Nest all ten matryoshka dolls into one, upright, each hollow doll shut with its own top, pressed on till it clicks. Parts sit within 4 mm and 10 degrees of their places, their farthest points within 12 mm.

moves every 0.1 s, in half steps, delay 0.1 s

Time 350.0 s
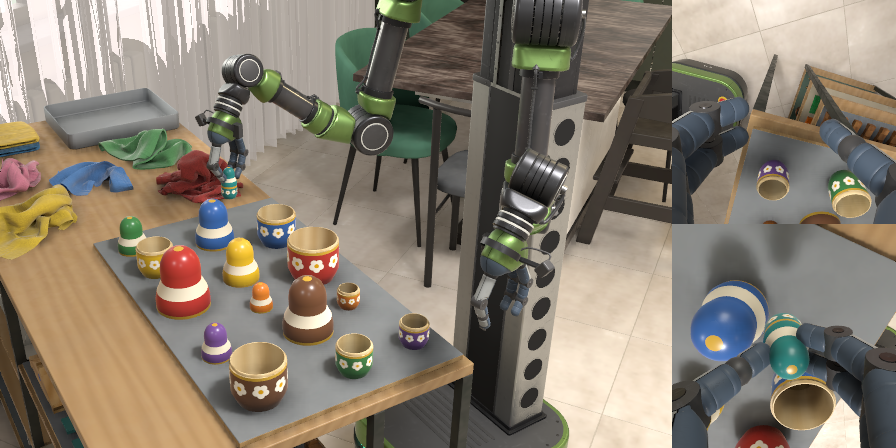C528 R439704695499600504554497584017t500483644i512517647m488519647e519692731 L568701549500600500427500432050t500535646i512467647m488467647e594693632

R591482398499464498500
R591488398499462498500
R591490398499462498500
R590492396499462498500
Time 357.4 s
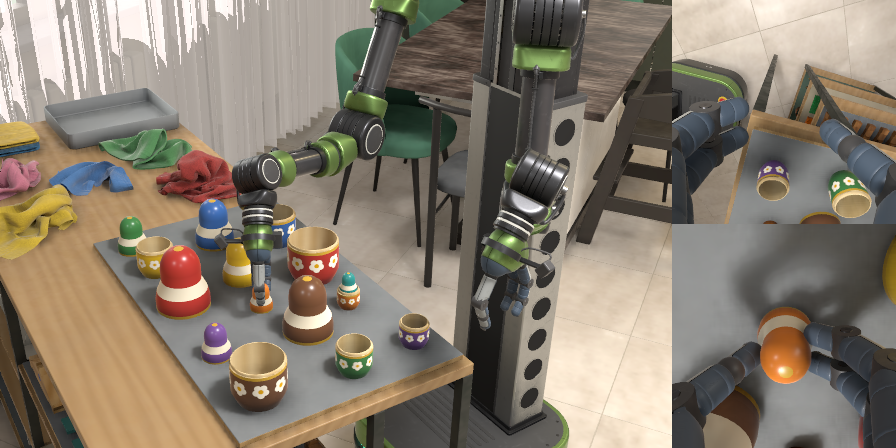C528 R463732614500600500495500600028t500477646i512522647m488522647e512683702 L568701549500600500427500432050t500535646i512467647m488467647e595693632

R511470502500498500500t500518493i500487495m500487495
R525452503500496500500t500516494
R555440505500492500500i500486495m500486495
R583436506500486500500i500487496
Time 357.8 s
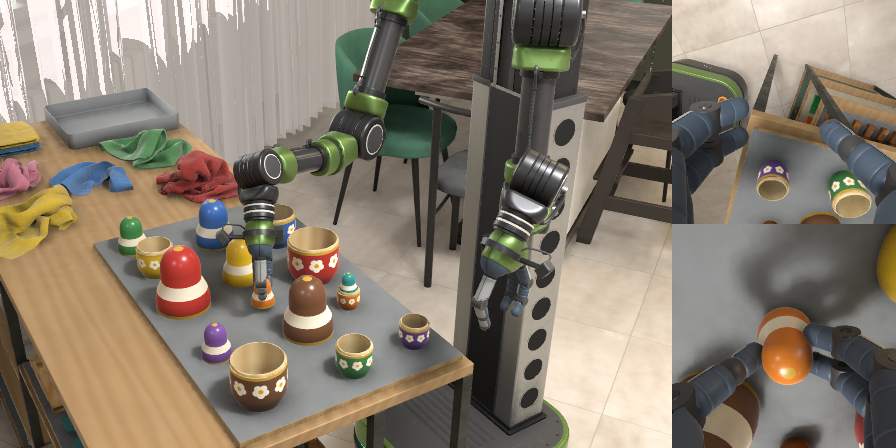C528 R464729614500600500494500600025t500479644i512522646m488521646e512683702 L568701549500600500427500432050t500535646i512467647m488467647e595693632

R607438507500480500500
R619440507500478500500
R626444507500476500500
R624444508500476500500
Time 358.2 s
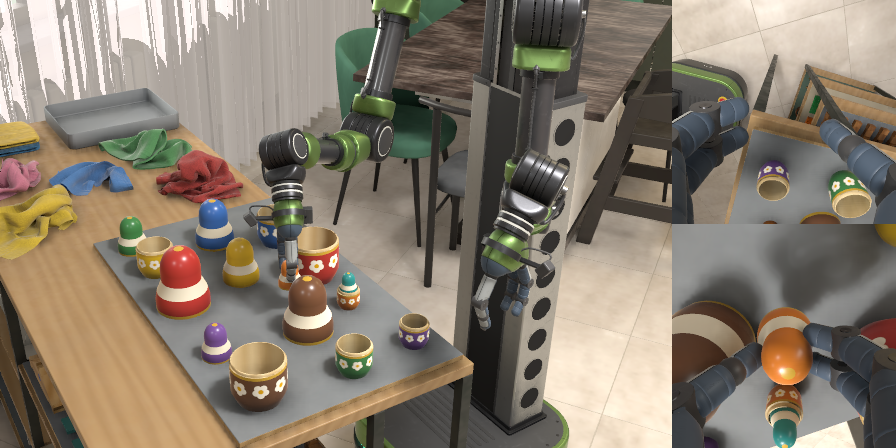C528 R480718614500600500484500599025t500479644i512521646m488521646e519686704 L568701549500600500427500432050t500535646i512467647m488467647e595693632

R614452507500476500500
R600462507502480499500
R575484506502484499500
R553502504501490497500
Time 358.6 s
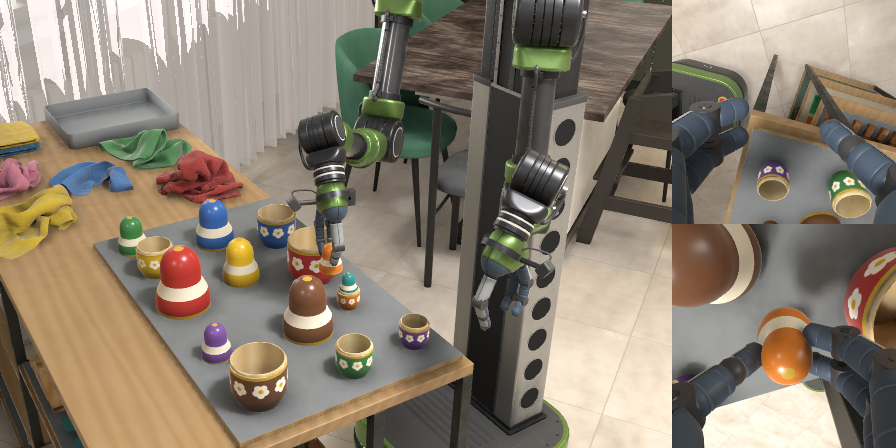C528 R500709615499600500471500596025t500479644i512521646m488521646e525687706 L568701549500600500427500432050t500535646i512467647m488467647e594693632

R528510503499494498500
hold
hold
hold
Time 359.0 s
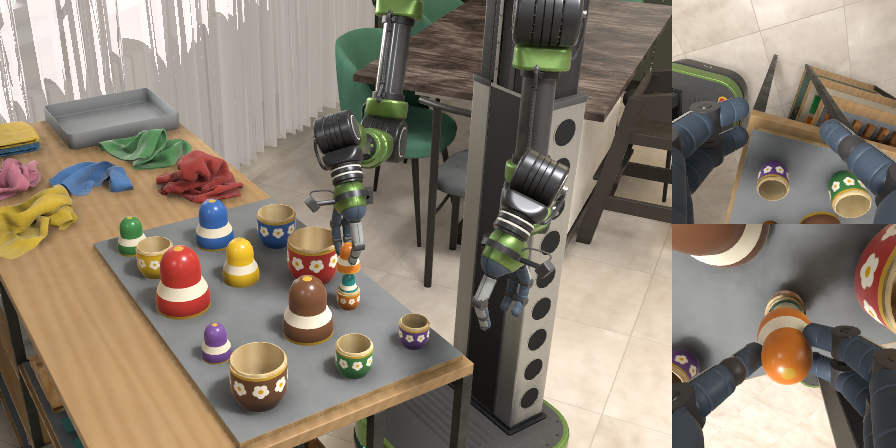C528 R507710615500600500466500594025t500479644i512521646m488521646e527688707 L568701549500600500427500432050t500535646i512467647m488467647e594693632

R501510502503500501500
R503524501504500500500
R503540501504500500500
R501548502
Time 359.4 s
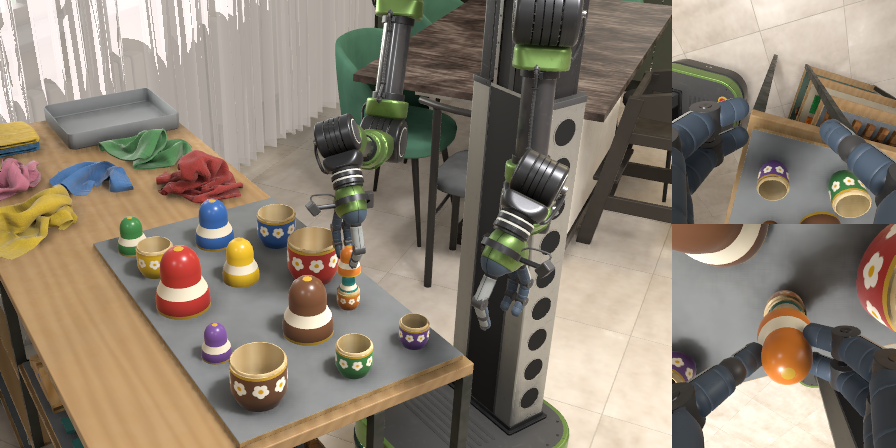C528 R507712615500600501466499594025t500479644i512521646m488521646e527688707 L568701549500600500427500432050t500535646i512467647m488467647e594693632

R499548503
R499540503
R499532503
R501526502
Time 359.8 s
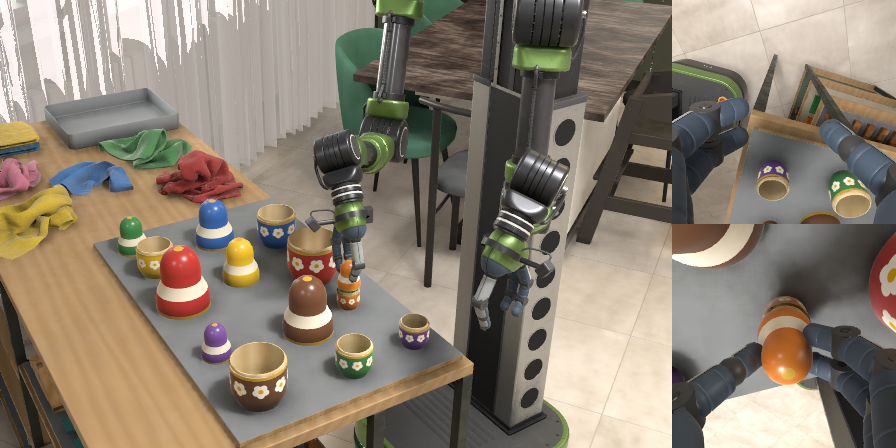C528 R507720615500600502466498594025t500479644i512521646m488521646e528689709 L568701549500600500427500432050t500535646i512467647m488467647e594693632

R501526502
R501526502
R500532504
R500538504
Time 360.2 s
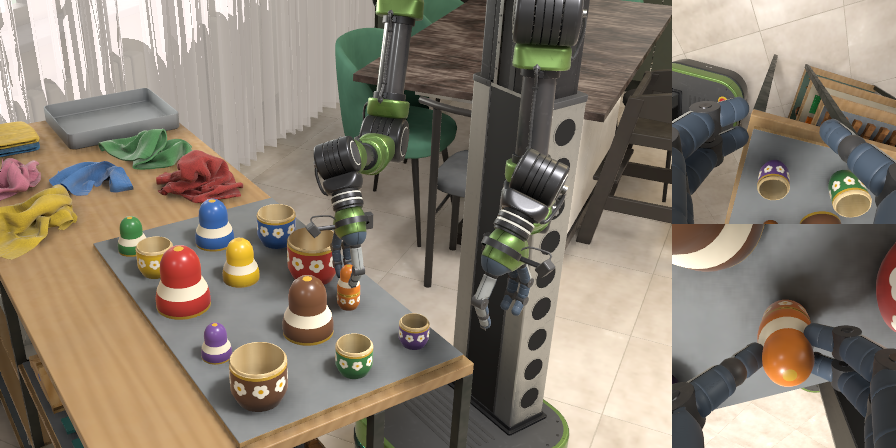C528 R507723615500600502466498594025t500480644i512522646m488522646e528689709 L568700550500600500427500432050t500535646i512467647m488467647e594693632

R500538504
R500536504502500499500
R500522504
R500504504
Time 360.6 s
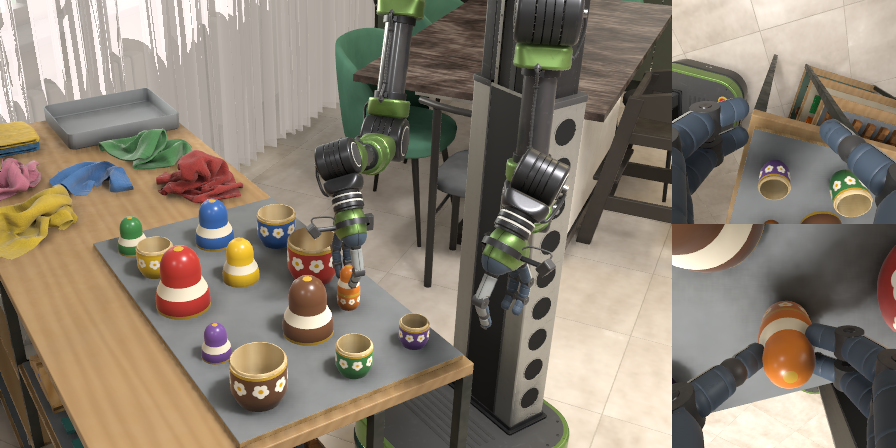C528 R507723615499600502466498594026t500480643i512523646m488523645e528689709 L568700550500600500427500432050t500535646i512467647m488467647e594693632

R506484501
R511464495499496498500
R522448483497494499500
R534440471498490501500
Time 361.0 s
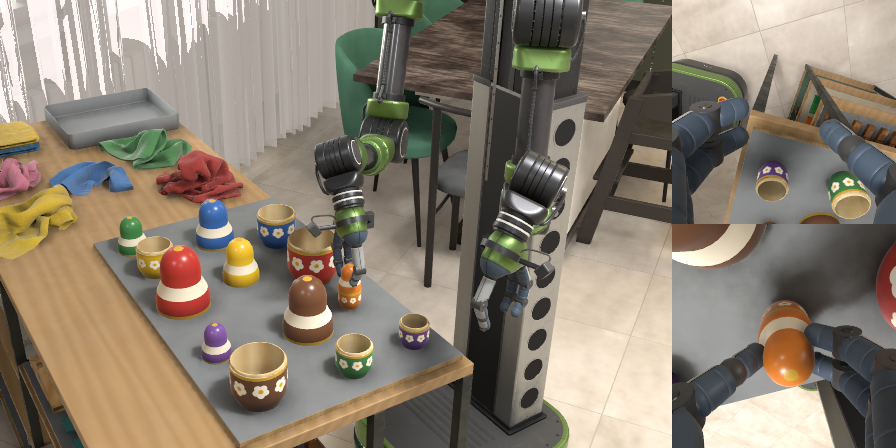C528 R507722614500600503466497594025t500480644i512522646m488522646e528689708 L568701549500600500427500432050t500535646i512467647m488467647e594693632

R548446457500488500500
R558454443500486500500
R570460428500484500500
R578464421499482498500
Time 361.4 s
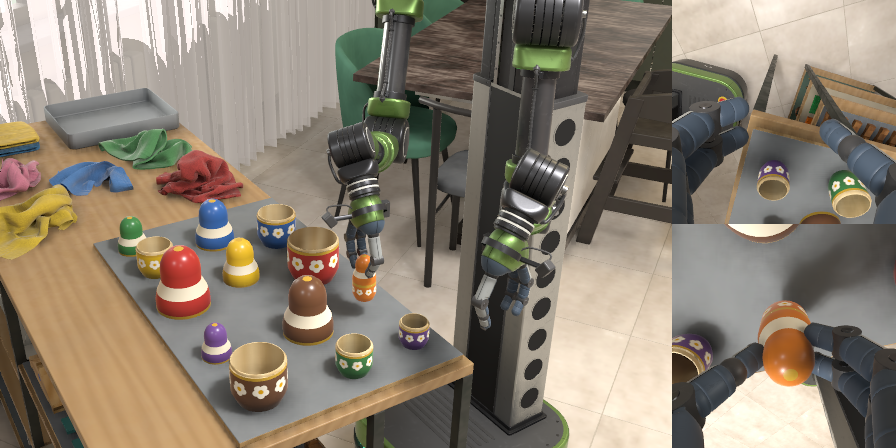C528 R516712606499600503459497591025t500480644i512522646m488522646e528686701 L568701549500600500427500432050t500535646i512467647m488467647e594693632

R583466418499480498500
R581468419499482498500
R575474428498484501500
R564484437498488501500
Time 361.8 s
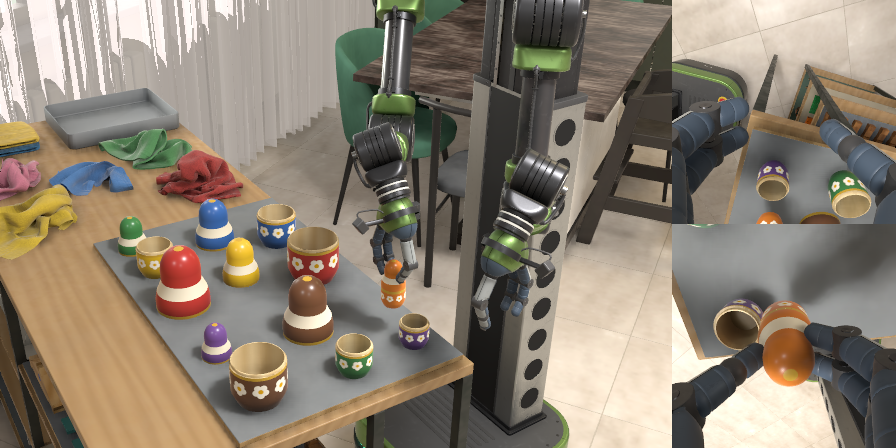C528 R529707592500600503449497586025t500480644i512522646m488522646e530680688 L568701549500600500427500432050t500535646i512467647m488467647e594693632

R547500455500490500500
R529512472499494498500
R516514487
hold
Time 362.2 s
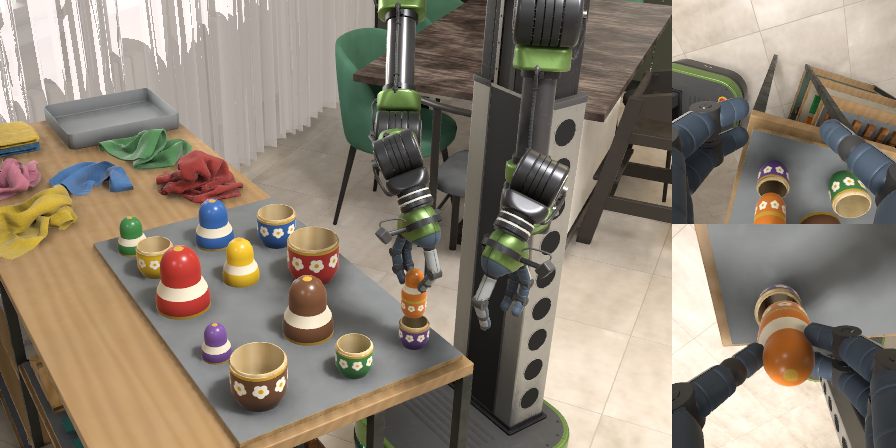C528 R537707584499600503445497583025t500480644i512522646m488522646e533674680 L568701549500600500427500432050t500535646i512467647m488467647e594693632

hold
hold
R501512502501500502500
R502526499504500502500
R502536499
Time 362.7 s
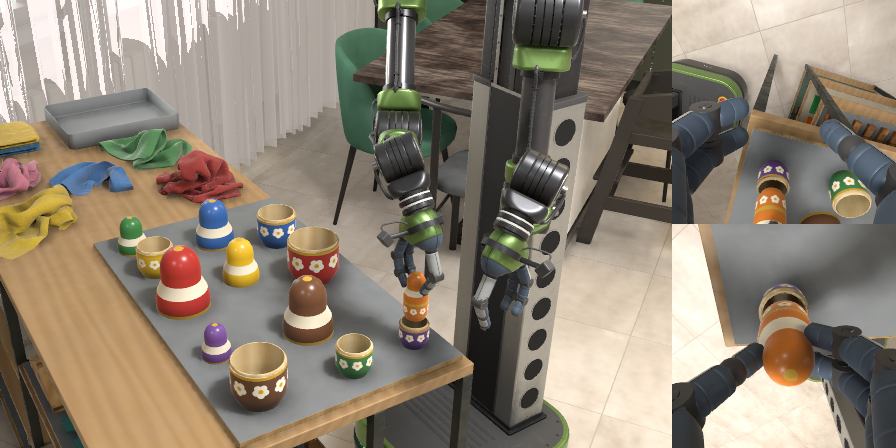C528 R537708583499600503445498583025t500480644i512522646m488522646e533674680 L568701549500600500427500432050t500535646i512467647m488467647e594693632

R502540499
R501542502
R500542504
R500538504
